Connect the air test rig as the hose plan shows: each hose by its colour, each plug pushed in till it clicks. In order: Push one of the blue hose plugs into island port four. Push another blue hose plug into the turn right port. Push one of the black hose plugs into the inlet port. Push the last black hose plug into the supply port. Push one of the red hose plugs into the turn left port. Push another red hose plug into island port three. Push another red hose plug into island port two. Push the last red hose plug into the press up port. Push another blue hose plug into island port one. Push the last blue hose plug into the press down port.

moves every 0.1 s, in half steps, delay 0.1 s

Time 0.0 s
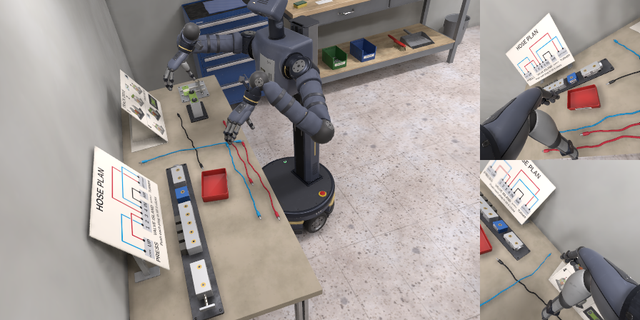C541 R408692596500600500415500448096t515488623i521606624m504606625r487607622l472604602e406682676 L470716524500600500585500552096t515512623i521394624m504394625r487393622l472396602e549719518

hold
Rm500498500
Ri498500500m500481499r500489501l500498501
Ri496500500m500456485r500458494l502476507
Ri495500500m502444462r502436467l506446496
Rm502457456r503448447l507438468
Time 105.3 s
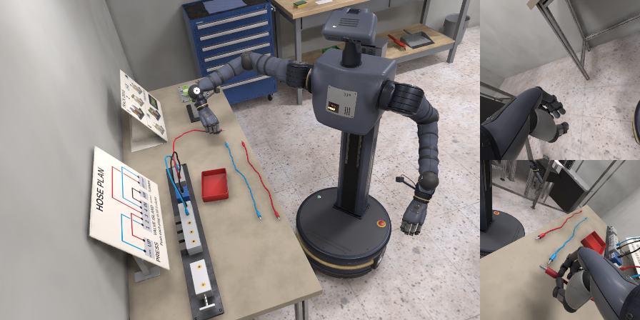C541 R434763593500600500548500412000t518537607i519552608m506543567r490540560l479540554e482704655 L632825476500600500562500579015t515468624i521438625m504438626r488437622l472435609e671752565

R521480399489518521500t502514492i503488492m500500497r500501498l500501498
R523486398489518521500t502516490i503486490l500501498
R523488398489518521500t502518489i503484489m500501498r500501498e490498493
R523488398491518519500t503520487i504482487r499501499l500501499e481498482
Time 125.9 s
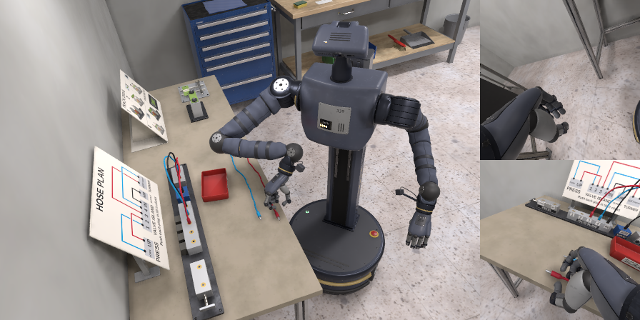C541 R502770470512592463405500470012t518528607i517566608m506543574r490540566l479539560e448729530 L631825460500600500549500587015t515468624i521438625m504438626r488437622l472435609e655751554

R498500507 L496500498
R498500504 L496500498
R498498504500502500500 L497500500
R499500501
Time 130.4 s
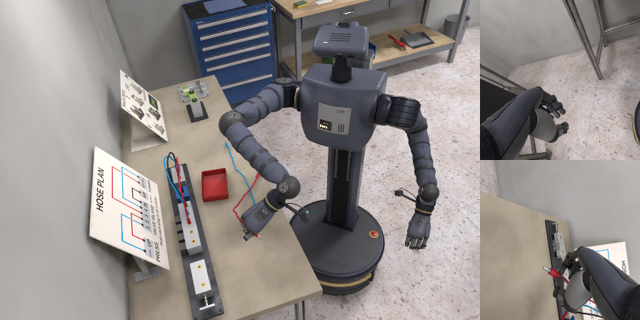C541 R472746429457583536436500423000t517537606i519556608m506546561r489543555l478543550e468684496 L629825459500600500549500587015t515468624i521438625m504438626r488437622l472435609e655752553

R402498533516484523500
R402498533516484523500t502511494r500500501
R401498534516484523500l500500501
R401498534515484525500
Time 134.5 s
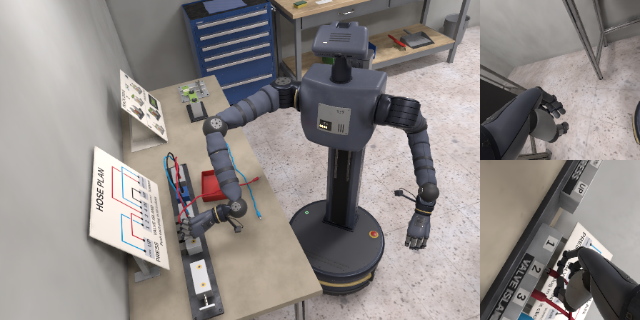C541 R411755447412523542457500410000t517538606i523555608m506546562r490543556l478542551e449699514 L629825459500600500549500587015t515468624i521438625m504438626r488437622l472435609e654752553

R510498499492500483500
R513502499492500483500t503513492i498488492
R513504499492500483500t504515491i499486491
R513504499492500483500t504517489i500484488
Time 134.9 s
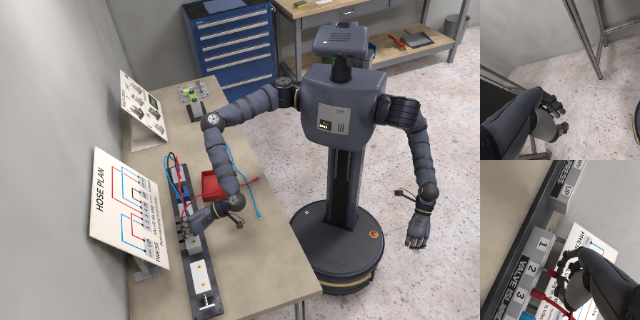C541 R413755448416536541456499410000t516539605i522555608m506546562r490543556l478542551e447697518 L629825459500600500549500587015t515468624i521438625m504438626r488437622l472435609e654752553

R513504499492500480500t506520487i503481486
R510504499492500483500t507522485i505480485
R509504498496500490500t507522484i505479484e498490504
Rt507522484e500496500
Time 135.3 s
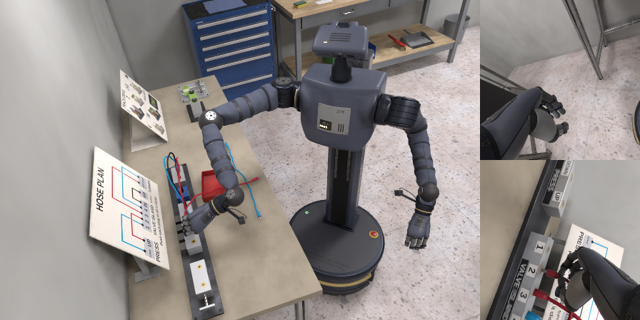C541 R415755447421549538456499410000t514540606i519555608m506546562r490543556l478542551e445696521 L629825459500600500549500587015t515468624i521438625m504438626r488437622l472435609e654752553

Rt507522484i505479484
hold
R501506501
R501516501
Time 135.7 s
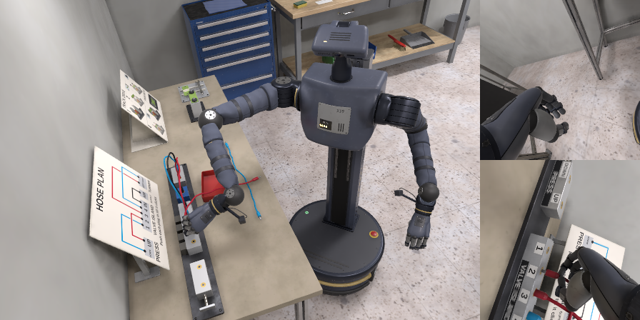C541 R416755447422550538456500410000t514540606i519554608m506546562r490543556l478542551e445696521 L629825459500600500549500587015t515468624i521438625m504438626r488437622l472435609e654751553

R501526501i505478483
R503532503
R501532504
R501538504
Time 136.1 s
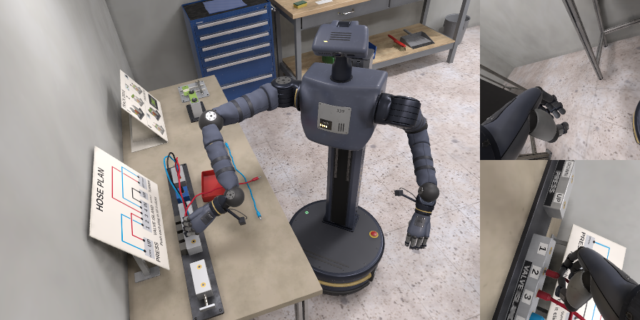C541 R416757448422549538456499410000t514540606i519554608m506546562r490543556l478542551e445697521 L629825459500600500549500587015t515468624i521438625m504438626r488437622l472435609e654751553

R501540504
R501534504t507522484
hold
hold
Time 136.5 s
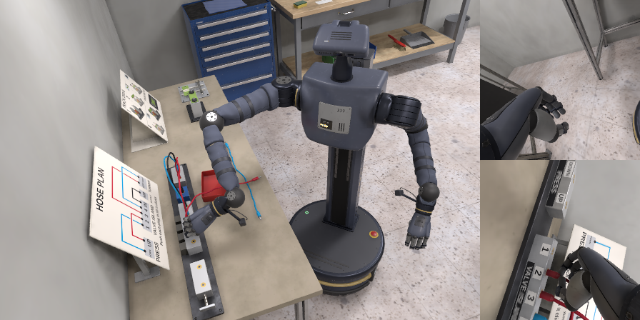C541 R416758448422550537456498410000t514540605i519555608m506546562r490543556l478542551e445698521 L630825459500600500549500587015t515468624i521438625m504438626r488437622l472435609e654751553

R501524504t507520486i505480485m500499501
R501514501t505508496i502492493m500499505r500500503l501498503e500494500
R501506501t504494500i500505499m500499508r501496506l501498506
R500500500t503488502i499511500r501496507l501498507
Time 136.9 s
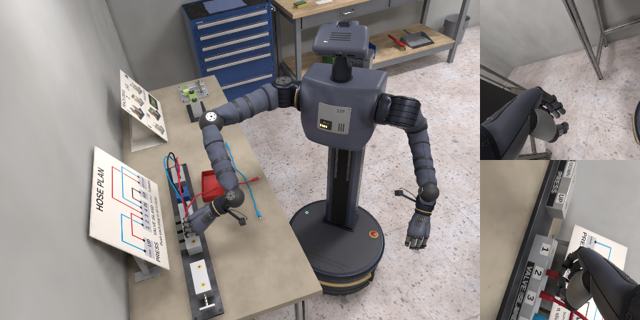C541 R416758448422550538456499410000t514540606i519555608m506544565r490543558l478541553e445698521 L629825459500600500549500587015t515468624i521438625m504438626r488437622l472435609e654752553

R500496500t504486503i499511500r500498506
R503492497500500500500m500500502r500500504l501499503
R519480491t500497499i499502500m500499504
R537468485499498499500r500500502l500500501
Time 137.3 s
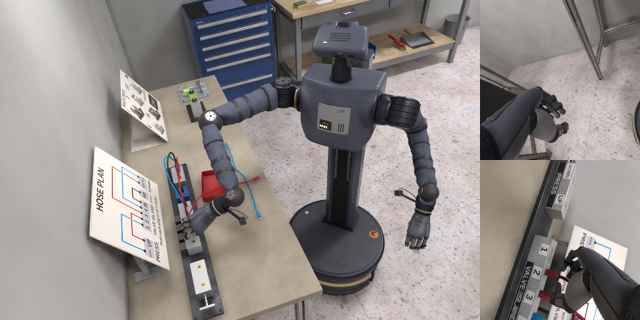C541 R416757447422550538456500410014t518526608i518567607m506544571r490540565l479539559e445697521 L629825459500600500549500587015t515468624i521438625m504438626r488437622l472435609e654752553

R559464476496492490500t500502498
R572470478492484480500e497474508
R573478509490480474500t500501500
R566486542490478471500
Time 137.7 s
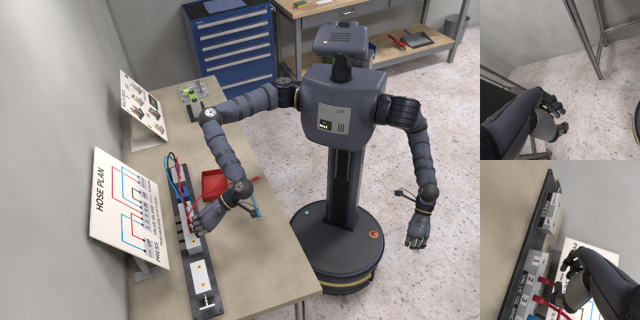C541 R430751443425559529464500407012t518528606i517566608m506543574r490540566l479539560e445693520 L629825459500600500549500587015t515468624i521438625m504438626r488437622l472435609e654752553

R554494567491478470500
R543498580491478470500
R539500584493478469500e470496615
R539500584496478469500
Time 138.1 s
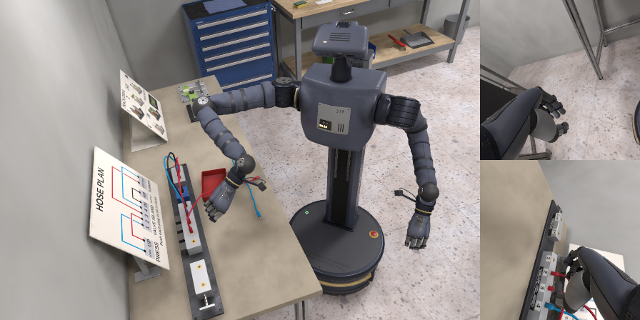C541 R441750456436576513480499402011t518528606i517566608m506543574r490540566l479539560e438691538 L629825459500600500549500587015t515468624i521438625m504438626r488437622l472435609e654752553

R539500584499480469500
R536502584499480469500
R536502584499478469500
R536502584500478467500
